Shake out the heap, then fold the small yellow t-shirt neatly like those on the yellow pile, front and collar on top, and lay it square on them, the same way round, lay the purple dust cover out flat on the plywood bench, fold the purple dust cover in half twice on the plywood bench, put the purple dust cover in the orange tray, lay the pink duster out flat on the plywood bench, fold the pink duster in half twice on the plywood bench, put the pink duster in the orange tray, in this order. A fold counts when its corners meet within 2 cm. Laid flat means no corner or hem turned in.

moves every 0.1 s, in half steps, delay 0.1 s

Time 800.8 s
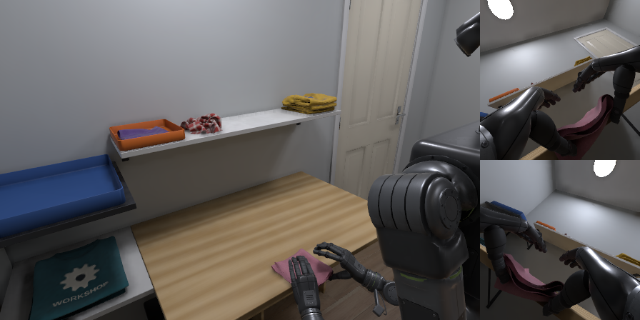C520 R565675438419534548471406517093t515493625i521601626m504600625r487601622l472600604e669635432 L546675427495534594501594466092t515507624i521399626m504400625r487399622l472400605e579638321

L502524489513500501500t500494500l500502501
L502530489518500502500i500504500m500504500r500504500
L500532493521500501500t500496500i500501500m500501500r500507500l501504502
L498532496522500499500t500499500i500502500m500501500r500503500l500502501
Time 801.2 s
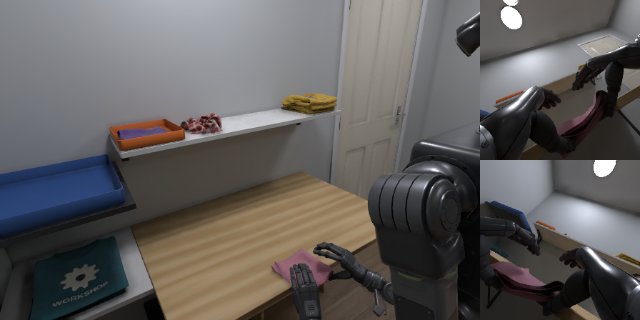C520 R565675438419534548471406517093t515493625i521601626m504600625r487601622l472600604e669635432 L546680424495523597501597477079t515500624i521405626m504406625r487404622l472403606e577640326

L497530498522500499500
L494530499521500501500t500501500
L490522505518500502500
L487514513513500501500
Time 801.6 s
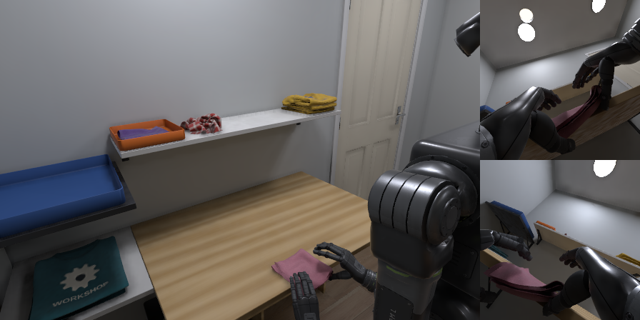C520 R565675438419534548471406517093t515493625i521601626m504600625r487601622l472600604e669635432 L545685424494508600500600492077t515499624i521407626m504407625r487406622l472405607e569642340

L484508523
L481504531502502501500
L479500534502502501500e437480584
L479494534e435474584
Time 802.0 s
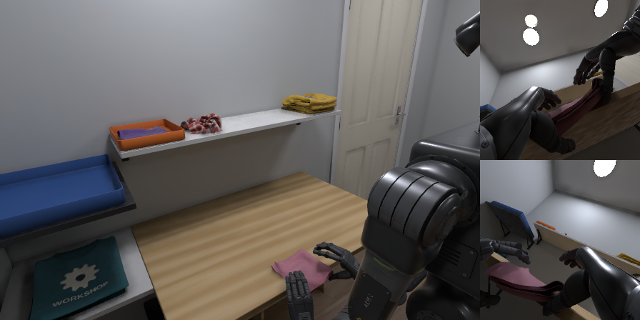C520 R565675438419534548471406517093t515493625i521601626m504600625r487601622l472600604e669635432 L542687428495502600500600498078t515499624i521407626m504407625r487406622l472405607e558641354

L485490528501500498500e469486540
L488492516500500500500e510504492
L496490507e531512472
L499488502502500501500e532512470
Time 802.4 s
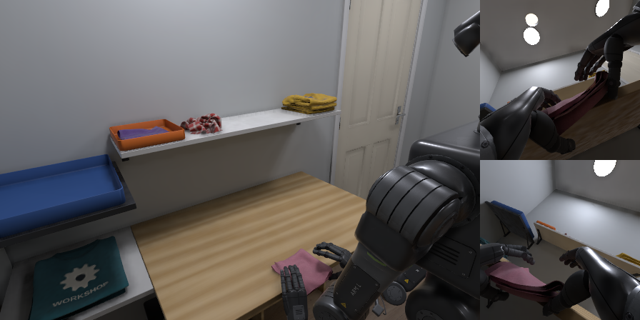C520 R564675438419534548471406517093t515493625i521601626m504600625r487601622l472600604e669635432 L539685433494501600500600499078t515499624i521407626m504407625r487406622l472405607e551639363

L500490500
hold
hold
hold
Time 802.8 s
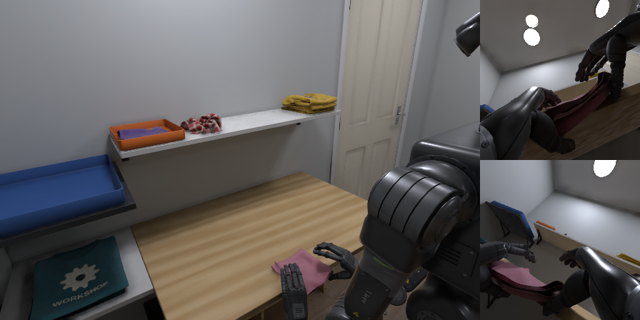C520 R565675438419534548471406517093t515493625i521601626m504600625r487601622l472600604e669635432 L539684433495501600500600499078t515499624i521407626m504407625r487406622l472405607e557640358

L502500497
L504500493
L507500488
L508498486498500499500e516506470
L512498484e520508463
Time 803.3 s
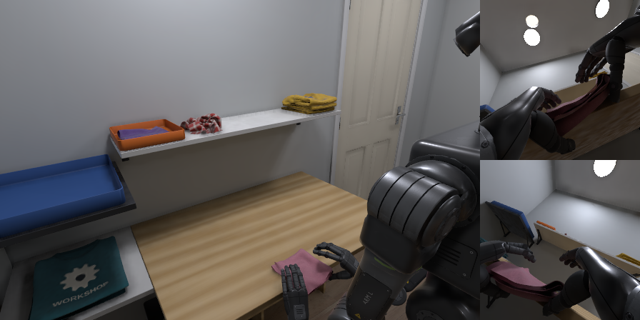C520 R565675438419534548471406517093t515493625i521601626m504600625r487601622l472600604e669635432 L540684432494501600500600499078t515499624i521407626m504407625r487406622l472405607e558641357

L510498483498500499500e521506461
L510498483498500499500e522506464
L510496483497500501500e520504463
L511492486496500500500e525502459
